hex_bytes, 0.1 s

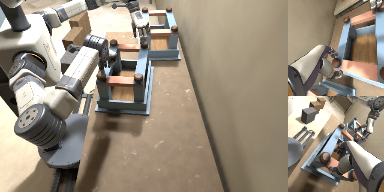R -182 569 699, -1 100 0, 7 0 100, 59, tips 16 10 124, 24 83 125, 6 83 125, -10 40 66, -21 39 59. L -35 568 978, 0 100 0, -54 0 84, 59, tips 15 -10 124, 24 -83 125, 6 -84 125, -10 -41 66, -22 -39 59. Camera 821, -1 73 68, 100 1 0

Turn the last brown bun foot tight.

75B80D7F57FD7FF8E16478008008008008008008008008008008008008008008008838807F98037F9734636800800800800800800800800800800800800800800800
